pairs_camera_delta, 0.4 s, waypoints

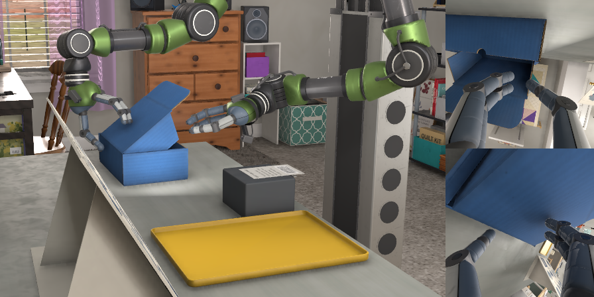R -270 -40 1663, 63 76 -16, 69 -64 -33, 82, tips 0 -50 146, 12 49 147, -12 49 147. L -65 -51 1617, -94 32 -11, 21 28 -94, 20, tips 0 19 146, 12 -18 146, -12 -18 147. Base. Camera 454, 1 -97 -24

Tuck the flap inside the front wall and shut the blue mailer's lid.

R: position x=+0 y=+2 z=+1 rotation rx=+0.2 ry=-0.5 rz=-0.5 grip=-1 thumb thumb_x=+0 thumb_y=+0 thumb_z=+0 index index_x=+0 index_y=-3 index_z=+0 middle middle_x=+0 middle_y=+1 middle_z=+0 | L: position x=+22 y=-46 z=+57 rotation rx=-31.9 ry=+15.8 rz=-12.6 grip=-1 thumb thumb_x=+0 thumb_y=+0 thumb_z=+0 index index_x=+0 index_y=+0 index_z=+0 middle middle_x=+0 middle_y=+0 middle_z=+0 | base forward=+0 left=+0 turn_left=+0.0
